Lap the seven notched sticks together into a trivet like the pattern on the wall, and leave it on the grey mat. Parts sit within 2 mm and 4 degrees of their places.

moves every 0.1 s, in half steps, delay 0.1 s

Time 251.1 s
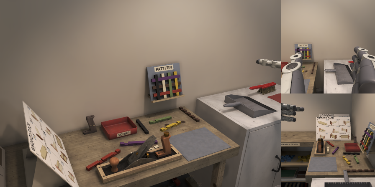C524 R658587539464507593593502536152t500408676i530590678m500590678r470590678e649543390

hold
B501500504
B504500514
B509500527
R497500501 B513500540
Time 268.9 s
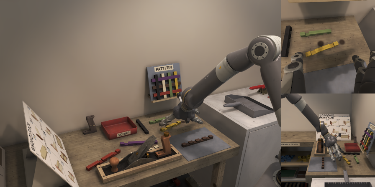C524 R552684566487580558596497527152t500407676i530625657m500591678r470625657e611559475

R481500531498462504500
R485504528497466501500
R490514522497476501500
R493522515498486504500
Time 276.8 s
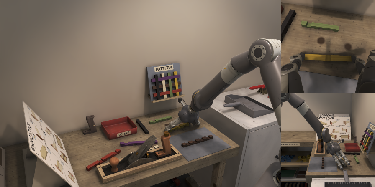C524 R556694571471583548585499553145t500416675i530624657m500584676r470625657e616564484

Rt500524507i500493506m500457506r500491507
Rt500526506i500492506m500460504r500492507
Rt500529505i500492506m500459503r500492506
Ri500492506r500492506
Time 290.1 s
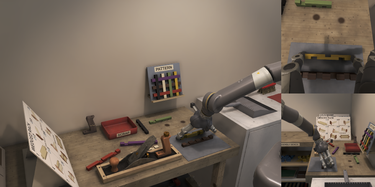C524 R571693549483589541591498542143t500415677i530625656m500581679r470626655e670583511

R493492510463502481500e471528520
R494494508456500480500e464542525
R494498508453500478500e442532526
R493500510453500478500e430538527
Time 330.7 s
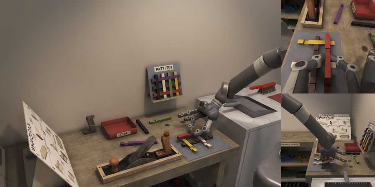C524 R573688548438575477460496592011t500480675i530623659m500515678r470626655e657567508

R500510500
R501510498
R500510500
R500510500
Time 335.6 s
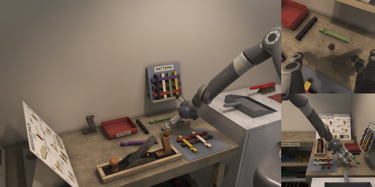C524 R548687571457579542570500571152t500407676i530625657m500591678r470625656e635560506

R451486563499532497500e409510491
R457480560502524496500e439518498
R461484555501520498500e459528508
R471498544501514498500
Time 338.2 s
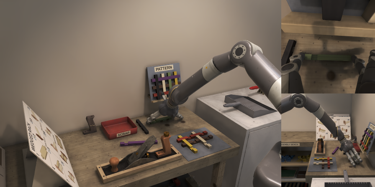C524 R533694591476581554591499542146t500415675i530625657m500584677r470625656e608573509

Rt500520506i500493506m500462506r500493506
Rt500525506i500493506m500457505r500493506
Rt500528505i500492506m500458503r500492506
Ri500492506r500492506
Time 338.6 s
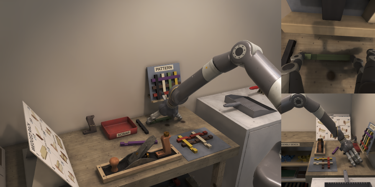C524 R533694591476581554591499542144t500414676i530618663m500581679r470618663e608573509

Rt500528505i500492506r500492506
R498500499i500492505r500492505
Ri500492505r500492505
Ri500508494r500507494
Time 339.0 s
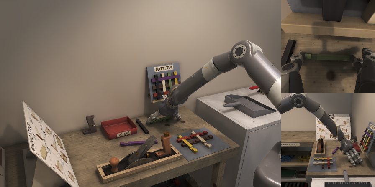C524 R533694591477581554591498542143t500414676i530607670m500581679r470612667e607572509

Ri500513491r500512491
Ri500512491r500512490
Ri500511491r500509492
Ri500509492
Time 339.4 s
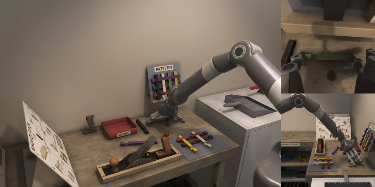C524 R533694591476581554591499542143t500414676i530619662m500581679r470623659e607573509

Rr500504496
Rr500503497
hold
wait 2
R506482492500496500500
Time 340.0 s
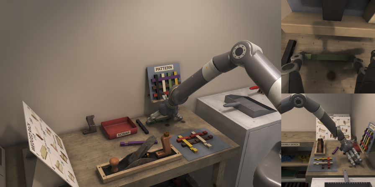C524 R533694591476581554591499542143t500414676i530626655m500581679r470622659e608573509

R515468478502492501500
R529476456502482501500e539456487
R540496433500470500500e570464497
R551500422500458500500e594470501
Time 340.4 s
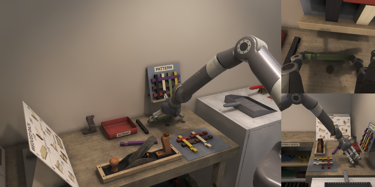C524 R536690586472580552587499549143t500414676i530626655m500581679r470622659e612566507

R555494420500450500500
R551482427500446500500
R544472439500444500500
R543472445498442499500
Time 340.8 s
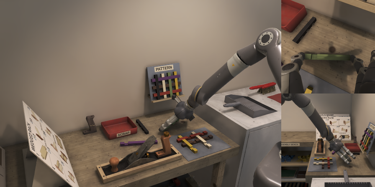C524 R547688569456580540564497576143t500414676i530626655m500581679r470622659e633559505

R545474446498442499500
R545482446497444501500
R547490447497444501500
R546496448498442499500
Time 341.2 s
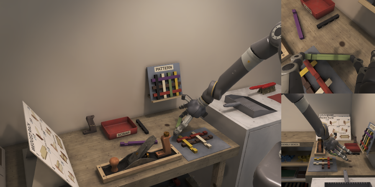C524 R556682556443580518526497596143t500414676i530626655m500581679r470622659e641551499

R544502448496444498500
R543506449496446498500
R540508457497452501500
R532512464497460501500
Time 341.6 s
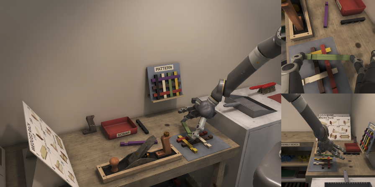C524 R566682544442581493484497599143t500414676i530626655m500581679r470622659e646551499

R525516470496466498500
R516520479496476498500
R508524488498488499500
R503516495
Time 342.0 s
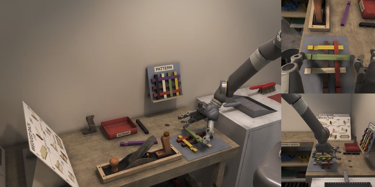C524 R572686536446581477460499591143t500414676i530626655m500581679r470622659e647554501

hold
hold
hold
hold
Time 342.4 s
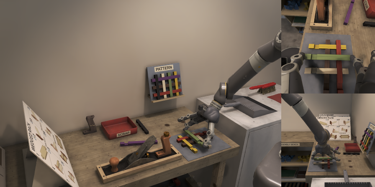C524 R572688536446581476458499591143t500414676i530626655m500581679r470622659e647556502

R500502500500498500500
R500506500
R500510500
R500512500502500501500
R500510500
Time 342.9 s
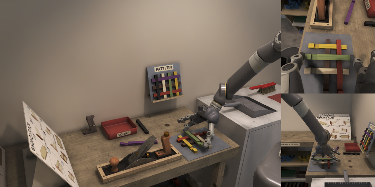C524 R572689536447581475457500590143t500414676i530626655m500581679r470622659e647557503

R503510499
R502512501
R500512500
R498510499
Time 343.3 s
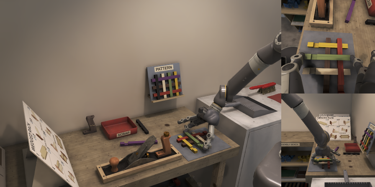C524 R572692536446581476457499590143t500414676i530626655m500581679r470622659e648558504

R500508500
hold
hold
hold
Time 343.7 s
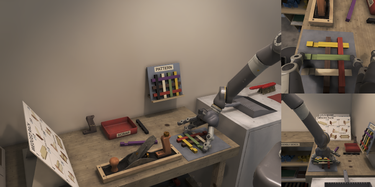C524 R572693536446581476457499590143t500414676i530626655m500581679r470622659e648559505

hold
Rt500519504m500471504r500502498
Rt500505502m500492502r500501499
Rt500499500m500501500r500501500
Rt500498500m500502500r500501499
Rt500497500m500503500
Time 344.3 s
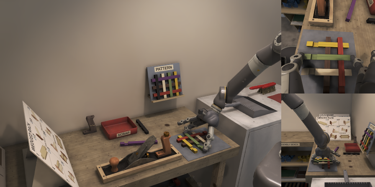C524 R572693536446581476457499590147t500412676i530626655m500583678r470622660e648559505

Rt500497500m500504500
Rt500496500i500499501m500506500r500502499
hold
Rr500501499
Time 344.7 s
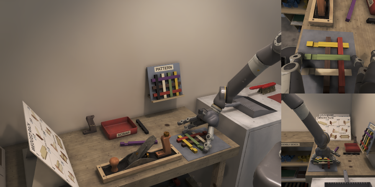C524 R572693536446581476457499590152t500408676i530626655m500589678r470624658e648559505

Ri500499501
Rr500502498
R500494500
R500486500
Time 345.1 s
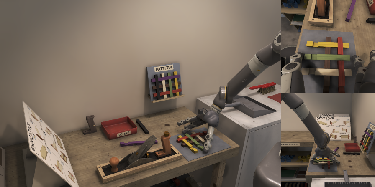C524 R572693536446581476457499590152t500407676i530625656m500590678r470622659e648559505

R500476500
R498472499
R498474499
R500478500
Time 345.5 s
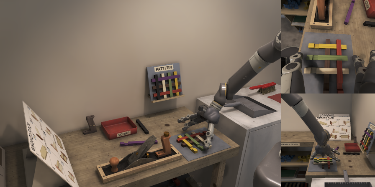C524 R572688536446581476457499590152t500407676i530625657m500590678r470622659e647556503

hold
hold
R500500500
hold
hold
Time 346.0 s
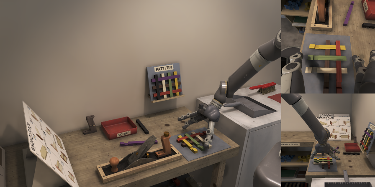C524 R572686536446581476457499590152t500407676i530625657m500590678r470622659e647554501

R500496500t500501500
R493482501t500510500m500491500
R479470502501504498500t500512500m500488500
R451476506504508495500t500511500m500489500
R423488509506512492500t500509499m500490499
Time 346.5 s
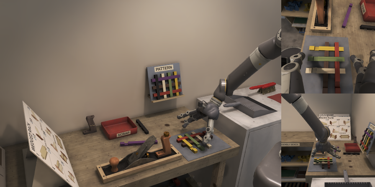C524 R570682536446581477458499591143t500415676i530625657m500581679r470622659e646552499

R407494510507514490500t500508500m500489500
R402494512508516488500t500507500m500489500
R402494512508516488500t500507500m500489500
R400494507507516490500t500507500m500489500
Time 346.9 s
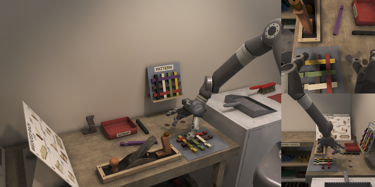C524 R551680539451586486468497595119t500425676i530625657m500568678r470622659e630549497

R399500500505518489500t500507500m500489500
R400504492505518489500t500508500m500489500
R406506483505516489500t500509500m500488500
R417508479505514489500t500509500m500488500
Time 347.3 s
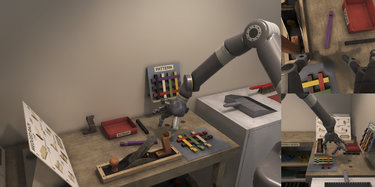C524 R529680539457590494480497598098t500433676i530625657m500554678r470622659e609549493

R432512480504512491500t500509500m500488500
R447516482503510495500t500509500m500488500
R466522489503506497500t500509500m500488500
R484526492503504497500t500509500m500487500
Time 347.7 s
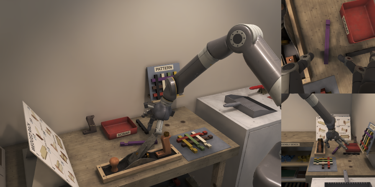C524 R513683535463593500490496599073t500443676i530625657m500540678r470622659e593552486

R493516497t500511500m500494500
Rt500512500m500494500
Rt500512500
Rt500513500
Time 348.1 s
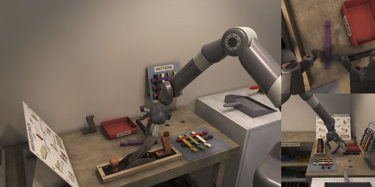C524 R511687534464593502491495599051t500455676i530625657m500529678r470622659e589554485

Rt500513499
Rt500506498i500498502m500491497r500501499
Rt500504500i500500501m500499500r500502498
Rt500504499i500499501m500496499
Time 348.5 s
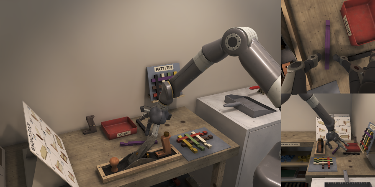C524 R511686534464593502491495599033t500468676i530625657m500524678r470622659e589553485

R500504500t500502500i500500499m500504501r500503497
R499518497t500502500r500504496
R499532497500498500500i500504497
R500534500r500505496
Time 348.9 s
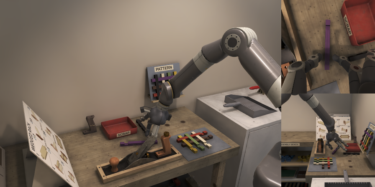C524 R511688534464593502491495599031t500471675i530621660m500524678r470621660e588554486

R500526500i500504497r500503497
R501514498r500503497
Rr500501499
hold
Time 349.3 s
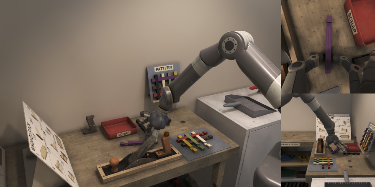C524 R511693534464593501490495599030t500472675i530626656m500526678r470624657e588558488

hold
R500504500500500500500t500500501
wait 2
Rt500504500m500495500
Rt500505500
Rm500495500
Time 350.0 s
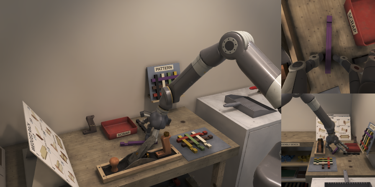C524 R511693533464593501490495599029t500473676i530624658m500525678r470625657e588558488

Rt500505500m500495500
R501504503t500505500m500495500
Rt500505500m500495500
Rt500505500m500495500
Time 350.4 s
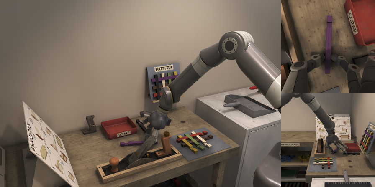C524 R511693533464593501490495599018t500477676i530624658m500518678r470625657e588558488

Rt500501500m500499500
Rt500507497i500499501m500488495r500496503
Rt500515494i500495504m500477489r500493506
Rt500520491i500491507m500471485r500493506
Ri500492506r500492506
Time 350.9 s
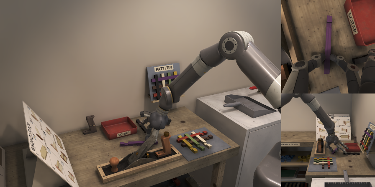C524 R511694533464593501490495599012t500480675i530620661m500515677r470620661e588558488

Ri500492506r500492506
Ri500492505r500492506
Ri500492505r500492505
Ri500492505r500492505
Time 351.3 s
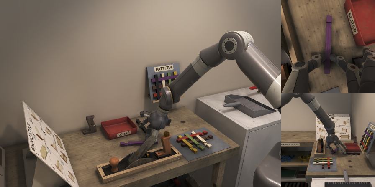C524 R511694534464593501490495599011t500480675i530610668m500515677r470611668e588558488

Ri500492505r500492505
Ri500492505r500492505
hold
hold
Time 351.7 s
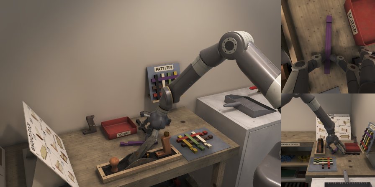C524 R511694534464593501490495599011t500480675i530600674m500515677r470601674e588558488

hold
Ri500510494r500509494
Ri500512493r500512493
Ri500512493r500512493
Ri500511492r500511492
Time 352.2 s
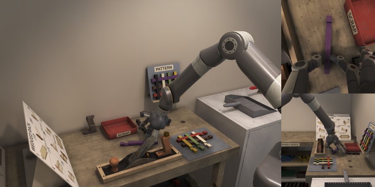C524 R511694534464593501490495599011t500480675i530606671m500515677r470606671e588558488

Ri500508494r500508494
Rr500507494
Rr500509492
hold
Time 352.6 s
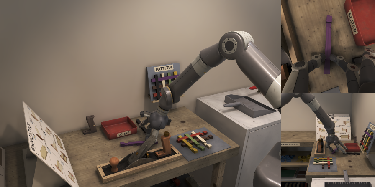C524 R511694534464593501490495599011t500480675i530615666m500515677r470618663e588558488

hold
R504482500500506500500
R509460500500514500500
R519450498502528501500
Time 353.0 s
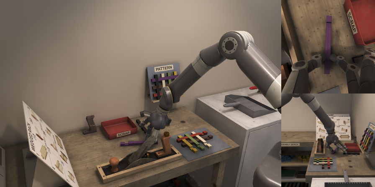C524 R511692534464593502492495600011t500480675i530615665m500515677r470624657e588557488

R528452496500542500500
R535462496500552500500
R537472497500556500500
R537480495500556500500
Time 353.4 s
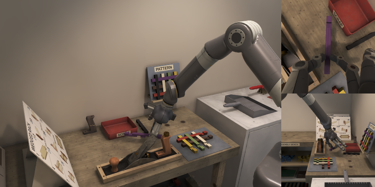C524 R517682533466593512522495597011t500480675i530616665m500515677r470624657e588546476

R537482495500556500500
R537486495500556500500
R538488493501556498500
R538492493501558498500
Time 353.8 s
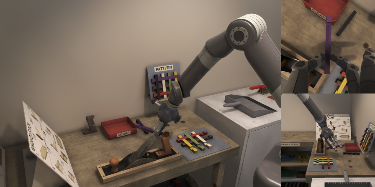C524 R526678532473593525561496579011t500480675i530616665m500515677r470624657e584541462

R539496492501558498500
R542500491501556498500
R539498492501556498500
R542500491502556496500
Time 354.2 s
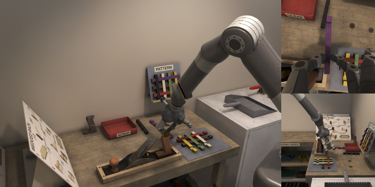C524 R535677531486593534589497545011t500480675i530616665m500515677r470624657e574542445

R540502490502556496500
R540504490501556498500
R542506491501558498500
R543508489501556498500
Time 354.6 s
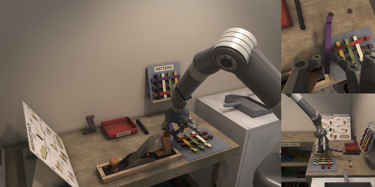C524 R544677528503593536600496503011t500480675i530616665m500515677r470624657e564549430

R541508488501556498500
R543508489499556497500
R543508489499556497500
R542510491501556498500e474542495
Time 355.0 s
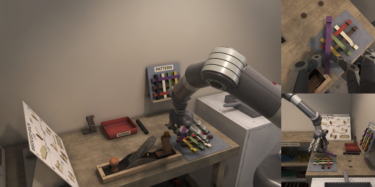C524 R554679526519593532591496460011t500480675i530616665m500515677r470624657e555560422

R542510491500554500500e477538503
R539512492498552499500e478538510
R536514493498548499500
R531516495500540500500
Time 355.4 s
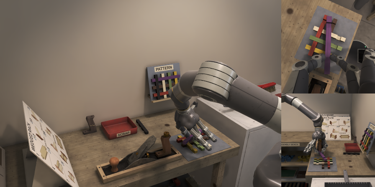C524 R564681523530593521566495425011t500480675i530616665m500515677r470624657e549569422

R525518494500532500500
R520524496498522499500
R512524499498512499500
R504516500500506500500
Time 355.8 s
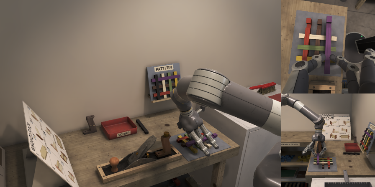C524 R569685522534593512545495411011t500480675i530616665m500515677r470624657e547575426

hold
hold
hold
hold
R500502500
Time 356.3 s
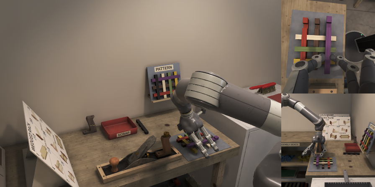C524 R570688521535593511543495410011t500480675i530616665m500515677r470624657e546577426

R502506501501500498500
R504508502
R502510501
R502510501
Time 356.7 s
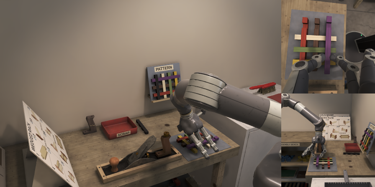C524 R570689522536593512543495410011t500480675i530616665m500515677r470624657e545578426

R500510500
R500510500
R500510500
R500508500
